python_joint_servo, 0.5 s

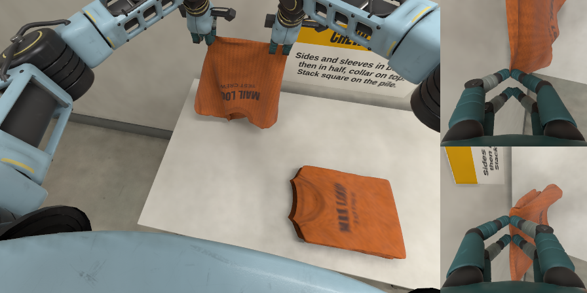R joints 97 7 -100 53 78 -66 -129, 693 -44 1217, 50 0 -86, -86 0 -50, 0, tips 19 -13 130, 19 1 130, -19 5 130, -19 -12 131. L joints 82 27 -73 67 60 -76 38, 694 173 1217, 49 0 -87, -87 1 -49, 0, tips 19 2 130, 19 -12 130, -19 -7 132, -19 4 132. Torso joints 902. Base. Head 12 60. Camera 122 14 1584, 48 10 -87, 20 -98 0
right.servo_j([1.699, 0.121, -1.747, 0.929, 1.367, -1.160, -2.257])
right.gripper.move(0.000)
right.move_thumb(0.019, -0.013, 0.130)
right.move_index(0.019, 0.001, 0.130)
right.move_middle(-0.019, 0.005, 0.130)
right.move_ring(-0.019, -0.012, 0.131)
left.servo_j([1.437, 0.468, -1.266, 1.169, 1.042, -1.333, 0.667])
left.gripper.move(0.000)
left.move_thumb(0.019, 0.002, 0.130)
left.move_index(0.019, -0.012, 0.130)
left.move_middle(-0.019, -0.007, 0.132)
left.move_ring(-0.019, 0.004, 0.132)
torso.move(0.902)
base.move(0.000, 0.000, 0.000)
head.move(0.202, 1.051)

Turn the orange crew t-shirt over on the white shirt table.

right.servo_j([1.689, 0.102, -1.744, 0.885, 1.373, -1.154, -2.283])
right.move_thumb(0.019, -0.002, 0.126)
right.move_index(0.019, -0.016, 0.120)
right.move_middle(-0.019, -0.013, 0.120)
right.move_ring(-0.019, 0.007, 0.122)
left.servo_j([1.438, 0.450, -1.267, 1.131, 1.044, -1.323, 0.650])
left.move_thumb(0.019, -0.010, 0.124)
left.move_index(0.019, 0.006, 0.122)
left.move_middle(-0.019, 0.016, 0.119)
left.move_ring(-0.019, -0.018, 0.119)
base.move(0.031, 0.000, 0.000)
head.move(0.201, 1.051)
